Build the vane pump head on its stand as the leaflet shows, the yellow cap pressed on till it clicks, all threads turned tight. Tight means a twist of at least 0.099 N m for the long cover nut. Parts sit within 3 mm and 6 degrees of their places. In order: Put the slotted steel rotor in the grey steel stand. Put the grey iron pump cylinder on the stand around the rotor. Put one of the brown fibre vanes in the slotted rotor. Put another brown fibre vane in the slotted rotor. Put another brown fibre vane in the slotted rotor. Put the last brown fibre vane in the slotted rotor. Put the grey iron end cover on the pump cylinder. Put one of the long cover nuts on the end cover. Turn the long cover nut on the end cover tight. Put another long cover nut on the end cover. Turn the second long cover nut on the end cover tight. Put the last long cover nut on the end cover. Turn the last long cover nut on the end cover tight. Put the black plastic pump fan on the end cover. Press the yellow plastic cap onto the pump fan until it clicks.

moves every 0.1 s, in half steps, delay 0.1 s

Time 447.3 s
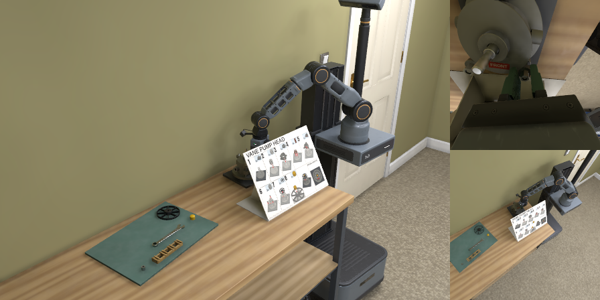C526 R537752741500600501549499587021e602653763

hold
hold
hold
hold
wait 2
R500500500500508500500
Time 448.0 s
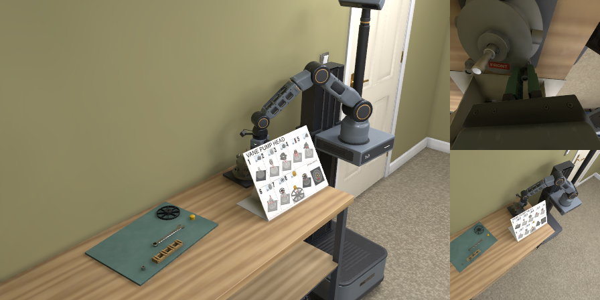C526 R537752741500600501549499587012e602653763

R500500500500544500500
R500500500500584500500
R501498501500604500500
R501498501500608500500
R501498501499608501500
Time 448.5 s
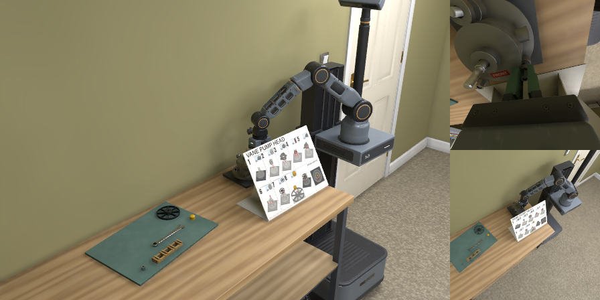C526 R536752741501600501586499551012e602653763

R501498501499608501500
R501498501500608500500
R501498501500608500500
R501498501500608500500
R501498501499608501500
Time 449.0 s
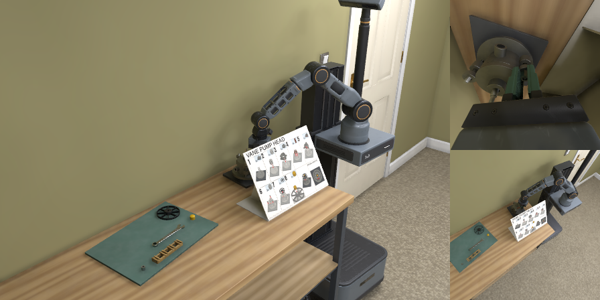C526 R536752741501600501584500446012e602653763

R501498501499608501500
R501498501500608500500
R503498500499606499500
R503498500500602500500
R503498500500578500500
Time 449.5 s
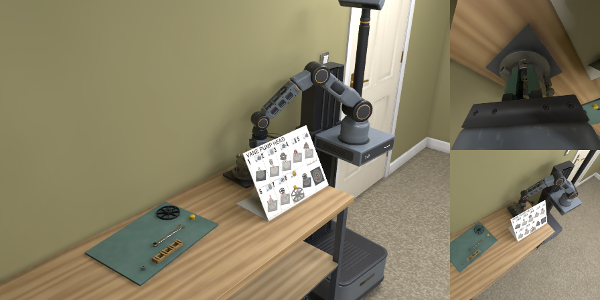C526 R536752741501600501510501400012e602653763

R503498500500552500500
R503498500500538500500
R503498500500536500500
R503498500499536501500
R503498500499536501500
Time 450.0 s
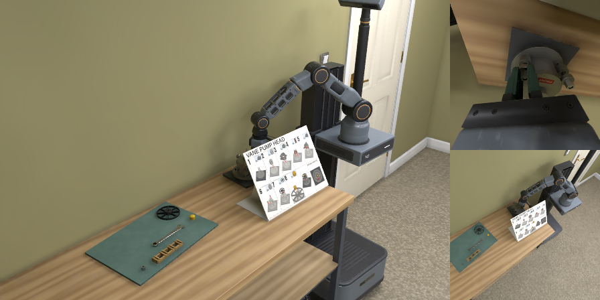C526 R536752741501600501455501411012e602653763

R503498500500536500500
R503498500500536500500
R503498500499534499500
R503498500499534499500
R503498500500536500500
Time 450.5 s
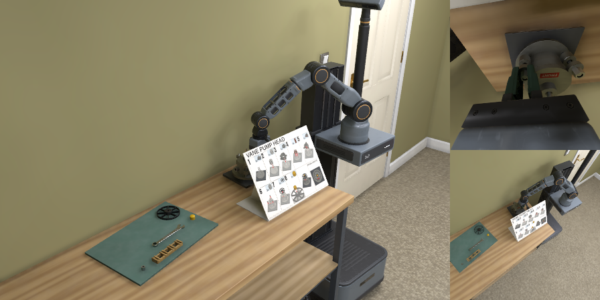C526 R536752741500600501431501428012e602653763

R503498500500538500500
R500500500500496500500
hold
hold
hold
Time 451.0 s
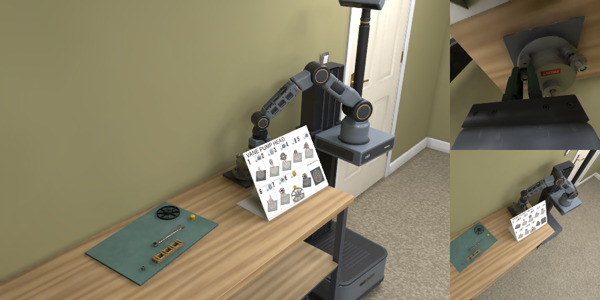C526 R536752741500600501423501437012e602653763

hold
R500500500500510500500
R500500500500518500500
R500500500500514500500
hold
hold
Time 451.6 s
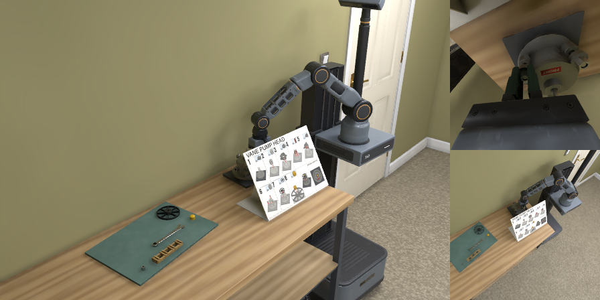C526 R536752741500600501418501443012e602653763

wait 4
R500502500
hold
hold
R500502500500546500500
R500502500500592500500
R500502500499608501500
R500500500500478500500
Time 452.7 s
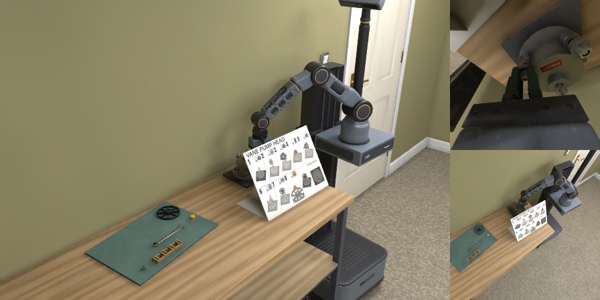C526 R536752741501600501404501472013e602654763

hold
hold
hold
hold
R500500500500510500500
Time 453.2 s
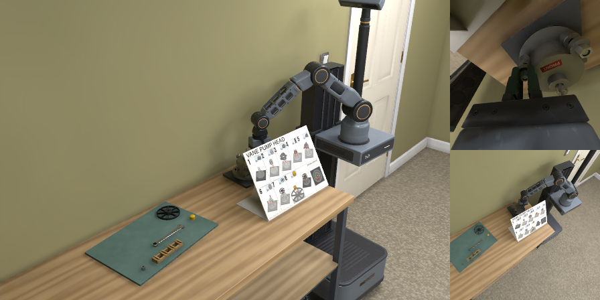C526 R536752741501600501407501463012e602654763

R500500500500518500500
hold
R500500500500506500500
hold
hold
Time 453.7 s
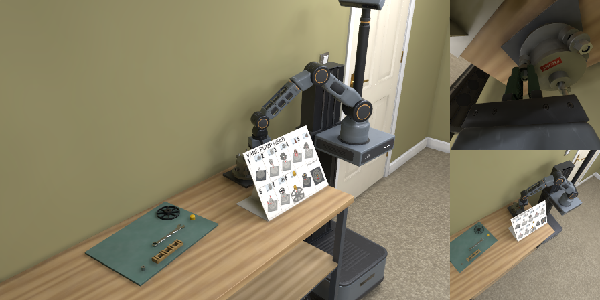C526 R536752741501600501404501471012e602654763

R500500500500502500512
hold
hold
hold
hold
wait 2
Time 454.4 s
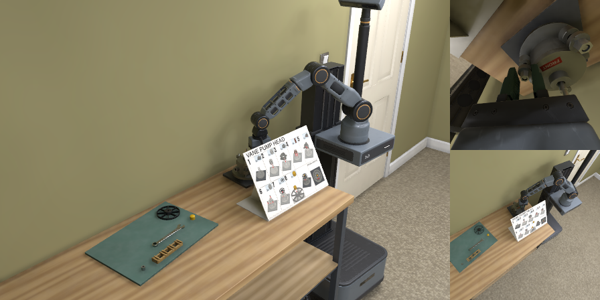C526 R536752741501600501404501471024e602654763

hold
R500476500
R500448500
R501412499
R501388499
R506376497501496501500
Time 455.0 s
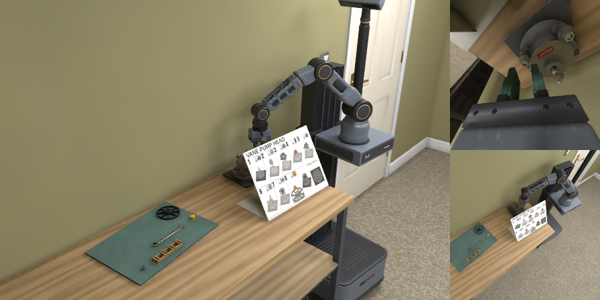C526 R536738741500600501404501471024e605649765

R509382494503490503500
R513396484504480504500
R520414477508470506500
R527436468513458510500
R533452459513448513500
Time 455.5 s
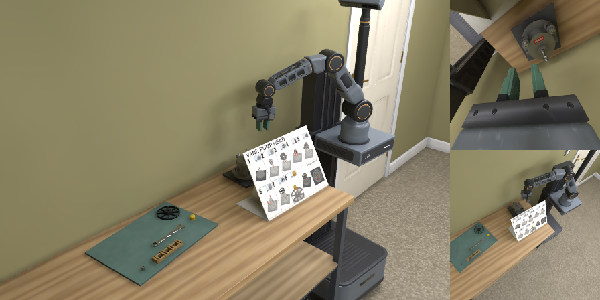C526 R540711737495600505411498455024e617640766

R538470451515438516500
R543482446515432518500
R546488441514430520500
R547490439510428521500
R547490437504428524500
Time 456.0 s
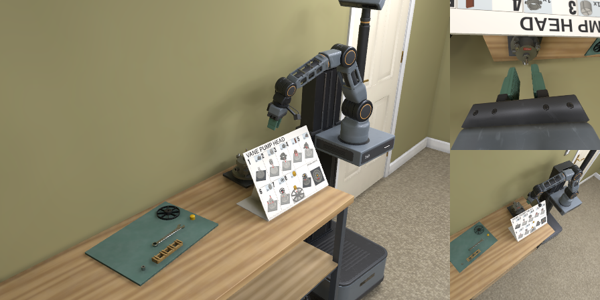C526 R551704723474596509454496411024e630633764

R548490435498428524500
R547488434494428525500
R547488434491428525500
R550490434487428524500
R548496435486432523500
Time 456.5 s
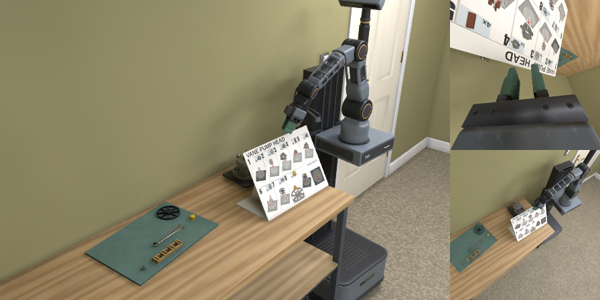C526 R564701705455587480522489403024e643628769

R538520448489446520500
R527546465491462514500
R514554480494480506500
R504546493499492501500
R501528499
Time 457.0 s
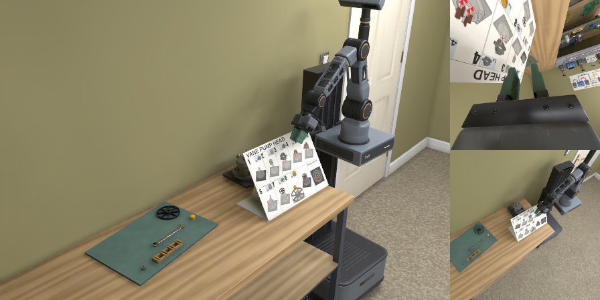C526 R572710695456579456558488419024e646628770

hold
hold
hold
B501500500
B507500502
B519500506
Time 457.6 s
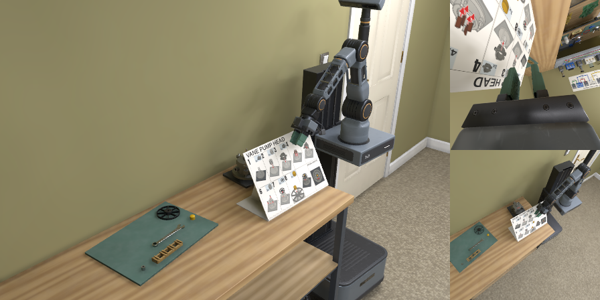C526 R572712695456579456558488420024e644628768

B533500510
B544501514
B553501516
B559501517
B562501517
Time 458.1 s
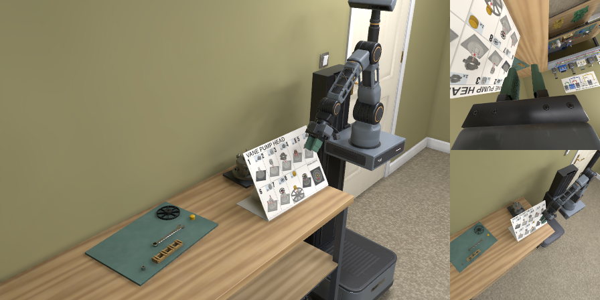C526 R588712678458579455561488422024e658628754

B561501518
B556501517
B549501514
B539500511
B526500506
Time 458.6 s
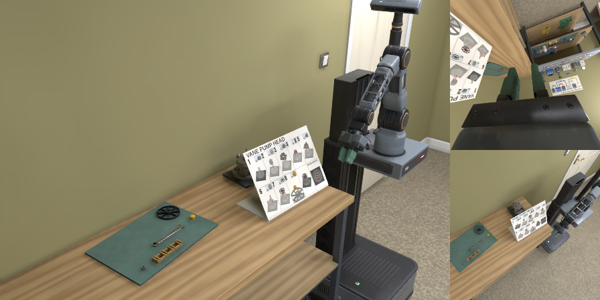C526 R617712651461579452566488426024e681628732

B512500503
B504500499
B504500492
B507500485
B511500478
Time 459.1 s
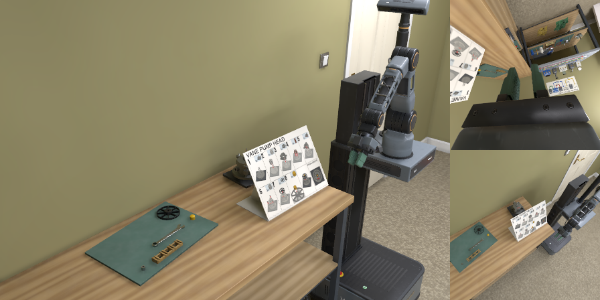C526 R622712646461579452566488426024e687628726

R498500501 B515500471
B519499465
B522499458
B525499454
B529499449
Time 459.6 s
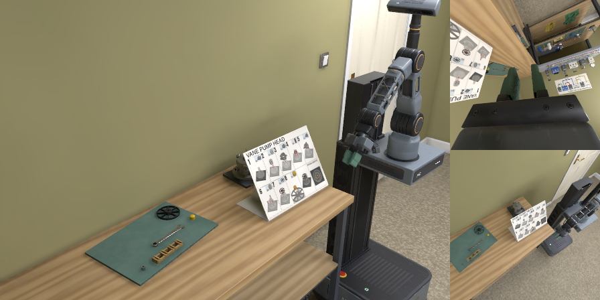C526 R616712648455579457556488418024e691628718

B532498443
R498500499 B534498437
B536498434
B539497430
R501500498500502500500 B541497426
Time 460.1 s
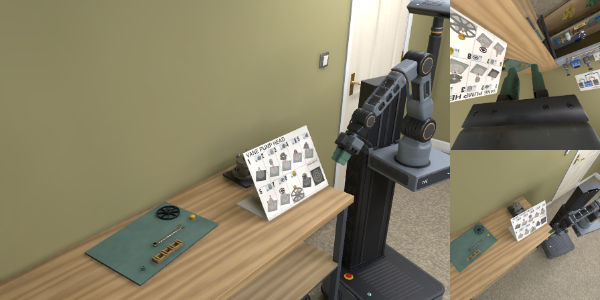C526 R606712653448579467539488409024e694628708

B542497424
R500500500 B543497422
B545496418
R500500500 B546496417
B547496417
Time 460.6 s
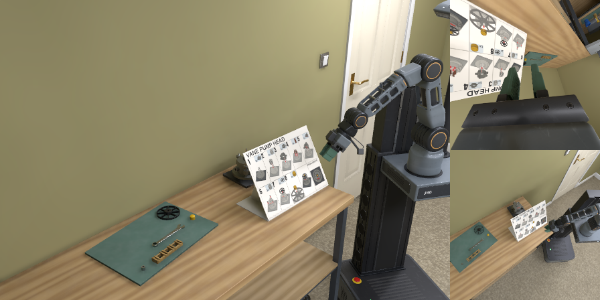C526 R595712663440579484509488401024e695628690

B547496417
B547496416
B546496417
B545496418
B545496419
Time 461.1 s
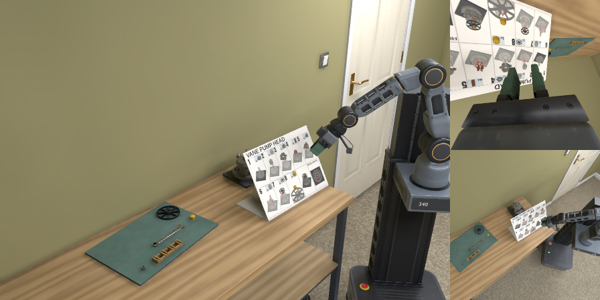C526 R586712678439579506475488404024e688628668

B544496421
B542496424
B540497428
B539497433
B537497435
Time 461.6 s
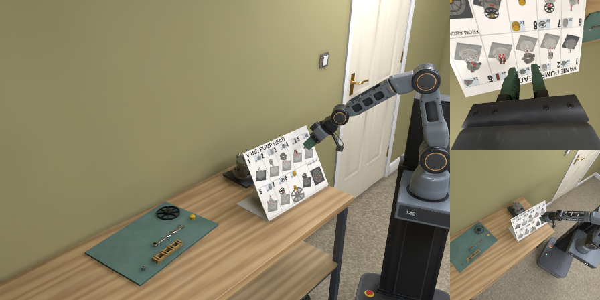C526 R584712693443579523448488415024e678628653

B534497439
B531497445
R500500500 B528498451
B525498456
B522498462
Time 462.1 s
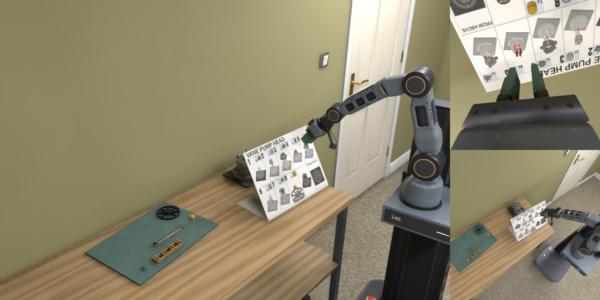C526 R584712703449579535432488428024e670628646

B518498468
R500500500 B515499475
R500500500 B512499481
B508499486
R499500498500498500500 B504499492
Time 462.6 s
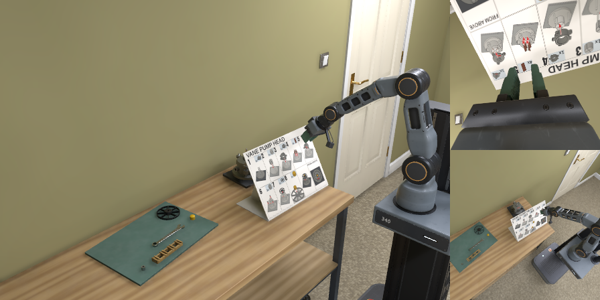C526 R585712709453579540424488436024e664628642

B502499496
B505499497
B512499498
B519499501
B526499505
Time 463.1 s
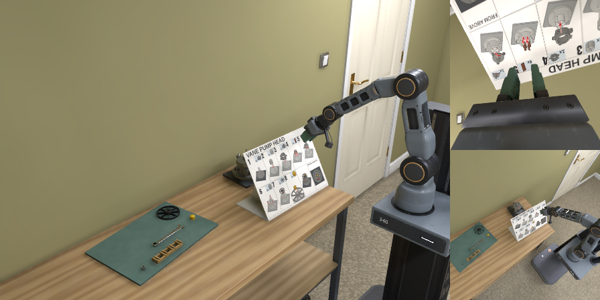C526 R584712709454579541423487437024e661628640

B532499508
B539500510
B545500511
B550501511
B555501510
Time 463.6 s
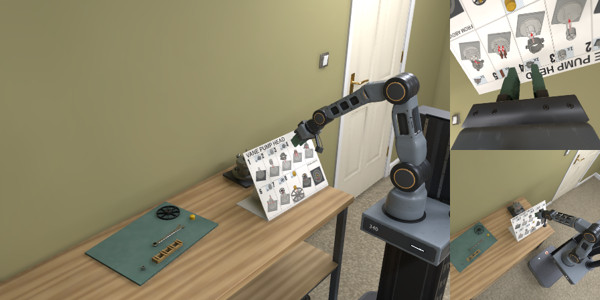C526 R571712696454579541423488438024e648628627

B559501509
B563502508
B567502508
B569502506
B571502503
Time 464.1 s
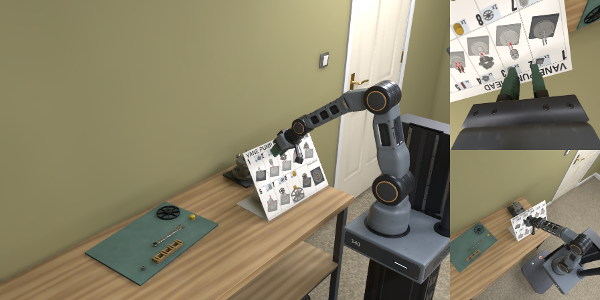C526 R546712672453579540424488436024e624628605

B572502503
B573502501
B573502501
B573502500
B571501498
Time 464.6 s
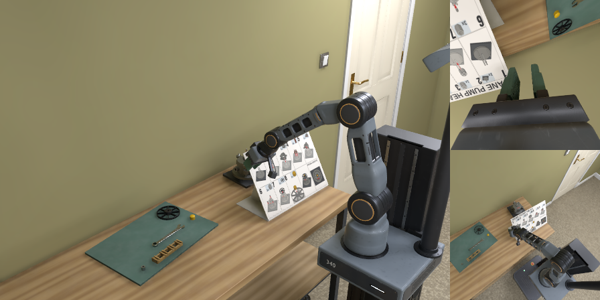C526 R514712640453579540425488435024e590628571

B569501497
B566501498
B563501499
B559501499
B555501499
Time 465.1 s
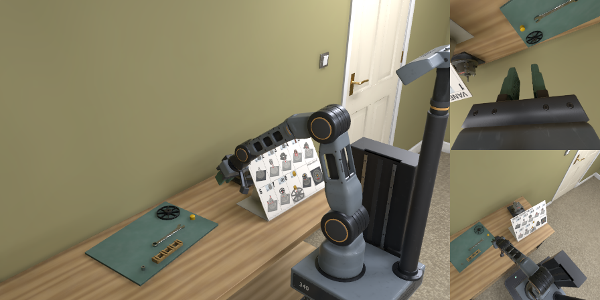C526 R491712617453579540425488435024e570628551

B550501499
B544501498
B538500498
B532500498
B526500499
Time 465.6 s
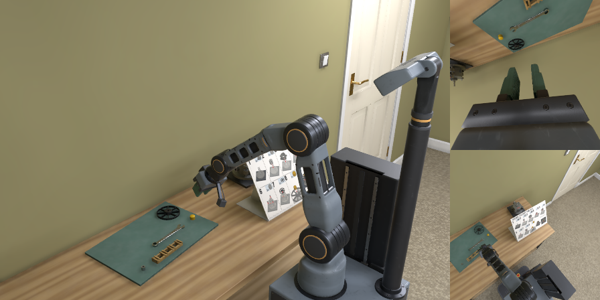C526 R471712597453579540425488435024e550628530

B519500499
B512500499
hold
hold
hold
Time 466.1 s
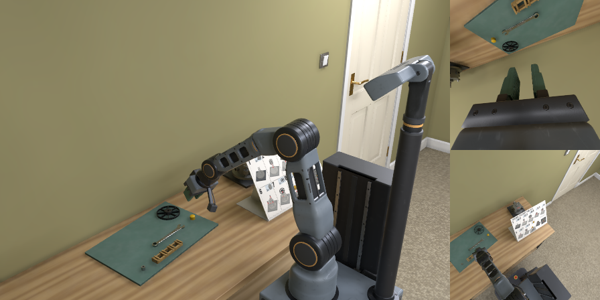C526 R466712592453579540424488436024e545628526

hold
hold
hold
hold
hold
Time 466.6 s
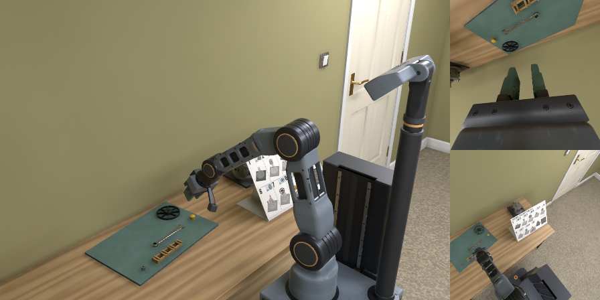C526 R467712592453579540425488435024e546628526

R499486498
R495476497499498498500
R483486489496496493500
R467510483493494488500
R450546474489490481500
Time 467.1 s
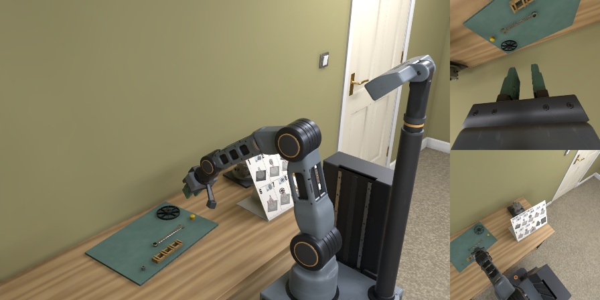C526 R465709591454580538425489434024e546628525

R438574466485488476500
R430590460483486473500
R427596459481484471500
R426596458483484470500
R427594457483484470500
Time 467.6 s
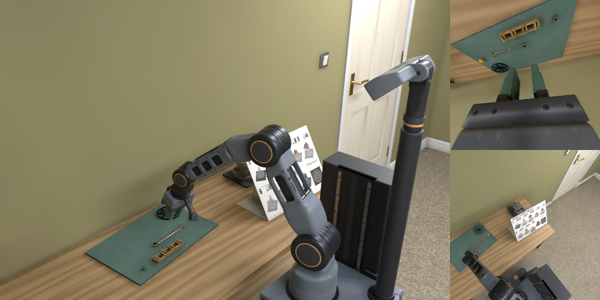C526 R448728582471593521432495427024e525638534

R427594457483484473500
R430594460483484473500
R435590466485486476500
R443584472487490482500
R460566487492494491500
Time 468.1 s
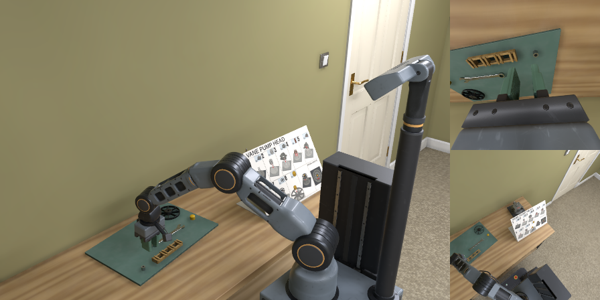C526 R429754571495600504442500418024e500663540

R477544498497498497500
R490520503
hold
hold
hold
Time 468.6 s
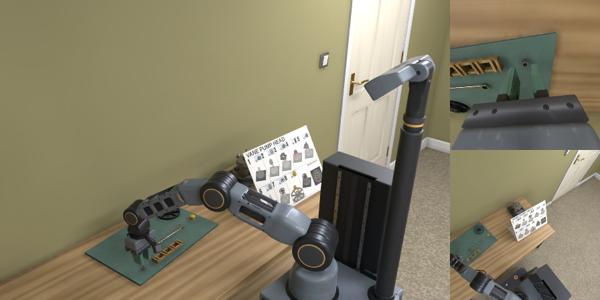C526 R423764570500600500444500417024e493676541

hold
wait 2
R500522500
R500544500499502498500
R500550500
R500540500
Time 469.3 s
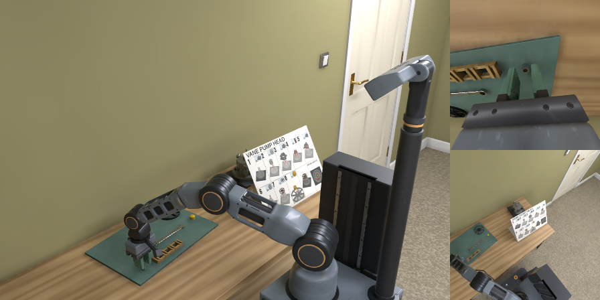C526 R423770570501600500444500417024e492679541

R500522500
hold
hold
R502500499500500500476
hold
hold
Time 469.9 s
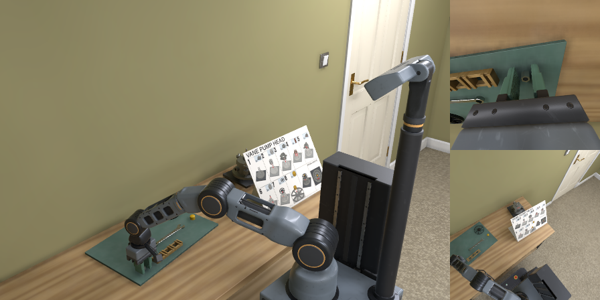C526 R423774570500600500444500417024e491682542

hold
hold
hold
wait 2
R500480500
R501454502
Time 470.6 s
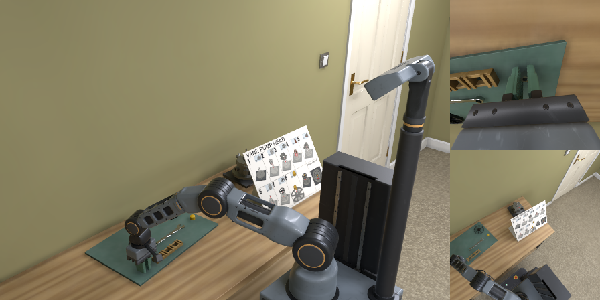C526 R423774570500600500444500417012e491682542

R504424507501498502500
R510406515504494502500
R521398532510488502500
R534400550517482504500
R544404568521478506500
